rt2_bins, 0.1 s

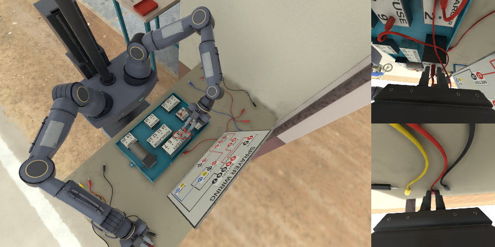R 739 -398 16, 73 3 -68, -3 100 1, 10. L 515 74 121, -1 -74 -67, 100 1 -3, 17. Base. Camera 689 -186 946, -22 31 -93, 73 68 5

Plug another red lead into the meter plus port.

0 126 128 135 128 130 126 255 127 130 134 128 128 128 197 128 128 128
